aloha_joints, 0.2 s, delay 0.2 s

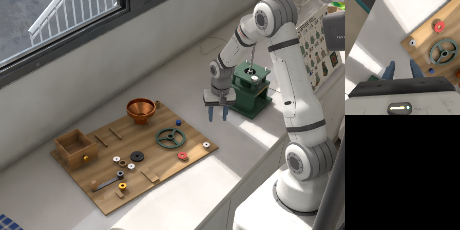R joints 19 32 117 -1 31 22, 499 -153 122, -1 0 -100, 65 76 -1, 42. Torso joints 536. Base. Camera -281 953 1233, 52 -57 -64, -73 -69 2
[0.332, 0.563, 2.044, -0.010, 0.541, 0.387, 0.38, 0.536, 0.000, 0.000, 0.000]

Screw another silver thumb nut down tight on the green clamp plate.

[0.250, 0.618, 2.090, -0.008, 0.436, 0.114, 0.38, 0.536, 0.000, 0.000, 0.000]
